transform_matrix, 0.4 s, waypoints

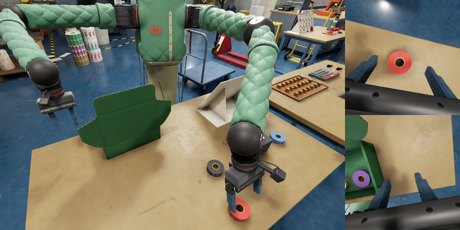R 783 -420 160, 16 7 -98, 42 -91 0, 50. L 1101 188 95, 31 15 -94, 42 -91 0, 99. Base. Camera 1326 -65 611, -78 9 -62, 10 99 1
right matrix: 0.894 0.421 0.157 0.783 0.414 -0.907 0.075 -0.420 0.174 -0.002 -0.985 0.160; gripper: 0.050
left matrix: 0.854 0.418 0.309 1.101 0.392 -0.908 0.146 0.188 0.342 -0.003 -0.940 0.095; gripper: 0.099
base: 0.000 0.000 0.000

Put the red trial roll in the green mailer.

right matrix: 0.894 0.421 0.156 0.783 0.414 -0.907 0.074 -0.420 0.173 -0.002 -0.985 0.160
left matrix: 0.855 0.418 0.308 1.100 0.391 -0.908 0.146 0.187 0.341 -0.005 -0.940 0.024
